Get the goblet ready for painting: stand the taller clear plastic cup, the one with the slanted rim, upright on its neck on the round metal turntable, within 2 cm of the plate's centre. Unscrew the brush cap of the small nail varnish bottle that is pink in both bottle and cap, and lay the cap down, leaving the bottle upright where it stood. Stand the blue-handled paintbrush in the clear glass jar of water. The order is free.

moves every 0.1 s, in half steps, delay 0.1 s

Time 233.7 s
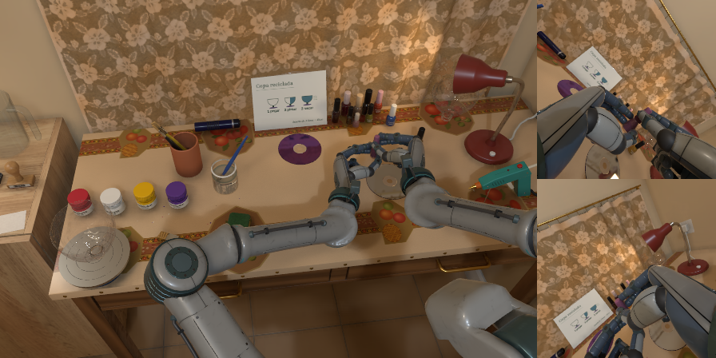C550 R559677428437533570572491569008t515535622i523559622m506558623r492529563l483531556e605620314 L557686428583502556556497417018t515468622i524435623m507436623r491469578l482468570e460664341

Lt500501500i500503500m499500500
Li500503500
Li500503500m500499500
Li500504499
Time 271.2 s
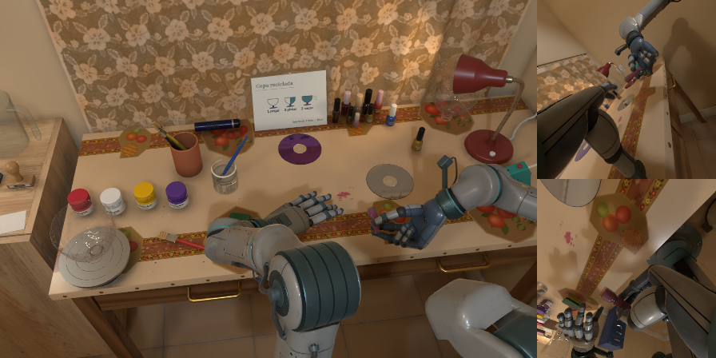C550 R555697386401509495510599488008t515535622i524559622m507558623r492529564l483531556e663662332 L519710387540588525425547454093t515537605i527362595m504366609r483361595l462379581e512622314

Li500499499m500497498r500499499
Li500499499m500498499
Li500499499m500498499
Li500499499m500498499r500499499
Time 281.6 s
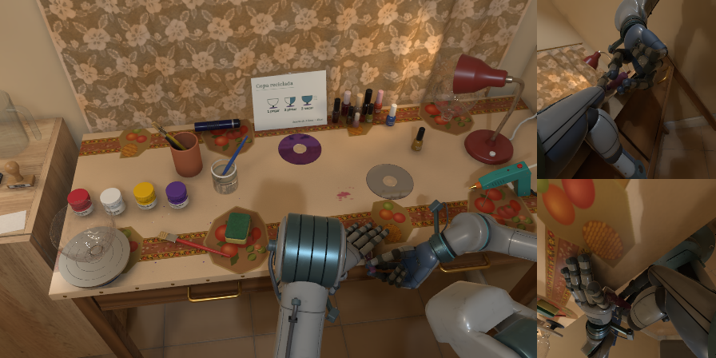C550 R554721376401500488501600491008t515535622i524559622m506559623r492529564l483531556e668673332 L549739385541585533435552445093t515537605i529346565m504350597r483359593l462379581e512632332

Rt502515494i498490497m500493497 L505504502503502503500i495503507
R501502502t502519492i497488496m500491496 L505492502502500499500i499503508
Rt503521491i497487496m500490496 L505482502502500499500i504503508
R502500499t503523490i497486495m499489495 L511486507502500499500i505503508
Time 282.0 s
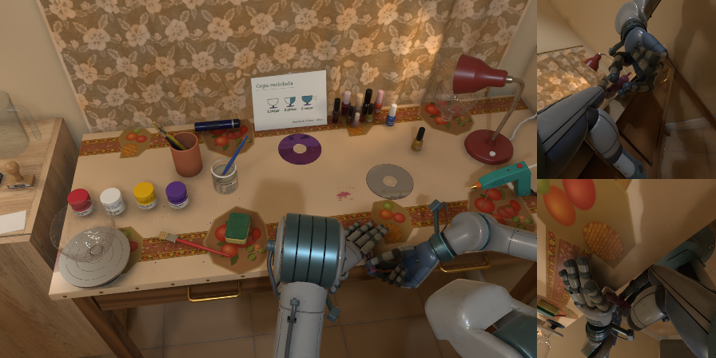C550 R554721376401500488501600491008t515536622i523559622m506558623r492529564l483531556e668673332 L550737386541584534435554446093t515537605i525348572m504350597r483359593l462379581e512631331

R501500497t504530485i497482494m499486493 L513496508i503504507
L511502507i500504507
L503502503i499504507
Rt504528487i498485495m498488494 L500506500i499502503
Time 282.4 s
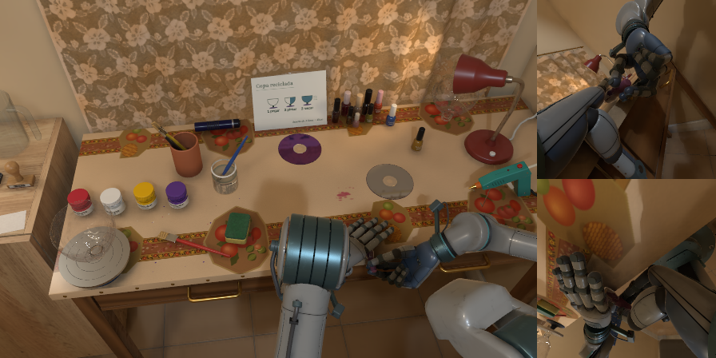C550 R555721376401500488501600491007t514536622i523557622m508557622r492529564l483531556e668673332 L552736387542584535435554446093t515537605i528353581m504350597r483359593l462379581e513630330

Rt504526488i498487495m498489495 L498510501i499502503
Rt504524490i498488496m498491496 L498514501i499502503
Rt503522491i498489497m499492497 L498514501499500503500
Rt503520492m499493497 L499512498i500502503
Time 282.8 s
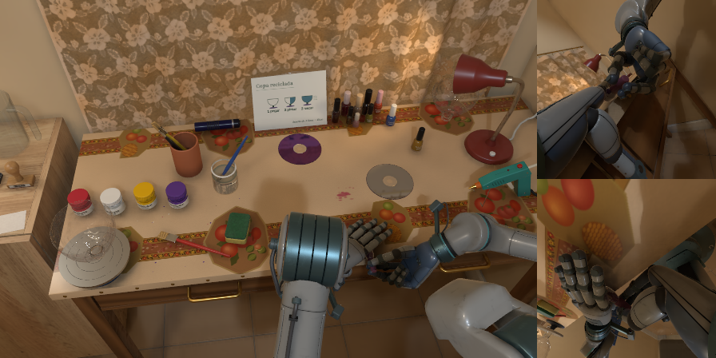C550 R555721376401500488501600491007t514535622i523558622m506557622r492529564l483531556e668673332 L552737387542584535435554446093t515537605i527355585m504350597r483359593l462379581e513631332

Rt502520492i499489497
Rm500494497
Rt502519492i499490497
Rt502518493 Li500502503
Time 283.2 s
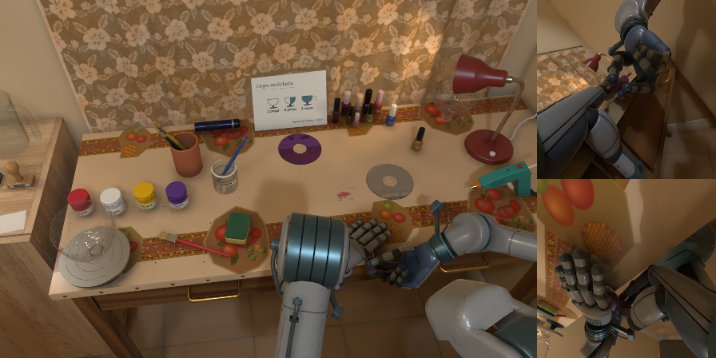C550 R555721376401500488501600491007t515535622i524558622m506557623r492529564l483531556e668673332 L552738387541584535435554446093t515537605i527356585m504350597r483359593l462379581e513631332

Ri498491497 L499516498497500503500
R499500503 L497522499496500506500
L497528499496502506500
Rt501519493i498489497m499493497 L497532499496502506500e492514520
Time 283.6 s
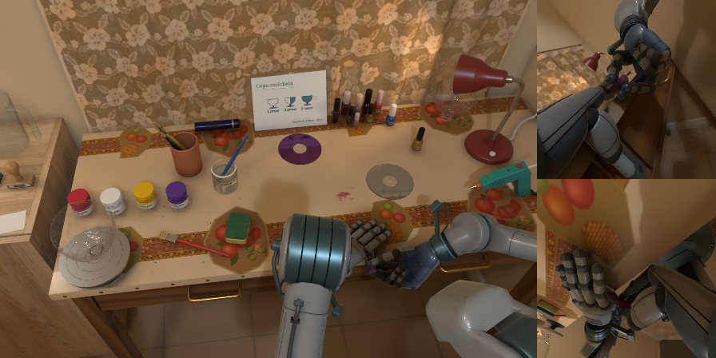C550 R554721376401500488501600491008t515535622i523559622m507558622r492529564l483531556e668673332 L552738387540585534435553446093t515537605i528355585m504350597r483359593l462379581e514631332

R499502504t501520492 L497538499496500506500i500502503e484516522
L497540499496500506500i499501503e485518524
L499542498i499501503e493518523
Li499501503e502518523
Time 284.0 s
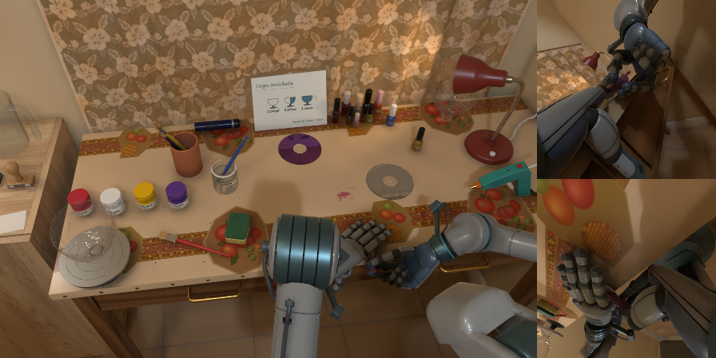C550 R554721376401500488501600492008t515536622i523559622m506558623r492529564l483531556e668673332 L551738387540585534435552445093t515537605i528351579m504350597r483359593l462379581e510631332

Li498504507
Li499504507
hold
Li500504507
Rt501515494i499491497m500494497 Li501502505
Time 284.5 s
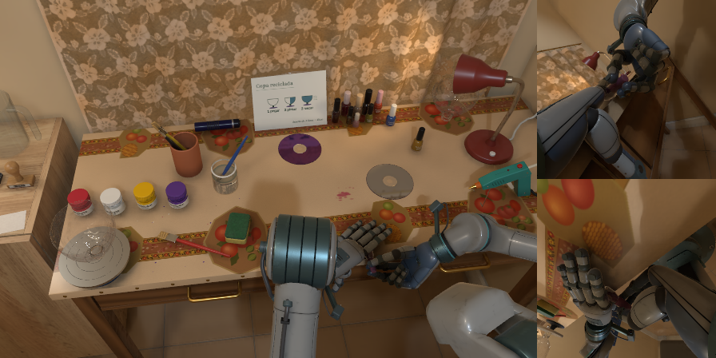C550 R554721376401500488501600491007t514536622i523559622m506558623r492529564l483531556e668673332 L551738387540585533435552445093t515537605i528350576m504350597r483359593l462379581e510631332

Rt500505498i500497499m500498499r500500499 Li501501503
Rt500499500i500501500m500501500r500500501l499500500 Li501501503
Rt500497500i499503501m500503500r499500500l500500499 Li500503507
Rt500495500i499504501m500504500r500500499l501500500 Li499503507
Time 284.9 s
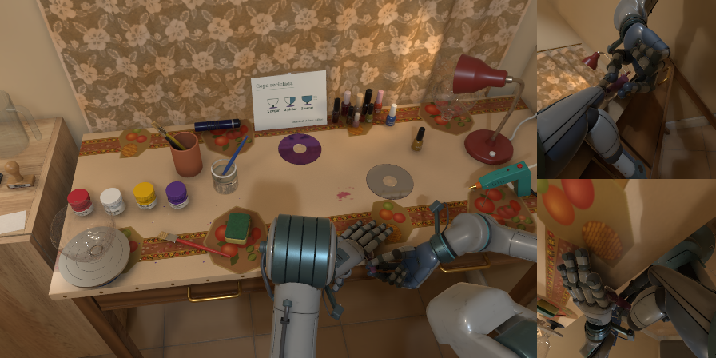C550 R555721376401500488501600492011t515535622i524561623m507560623r492529565l482531556e668673332 L551738387540585533435552445093t515537605i529348571m504350597r483359593l462379581e509631332

Rr500500499l501500500 Li498503507
Li497503507
Rm499499499 Li497503507
Ri500499499 Li497503507
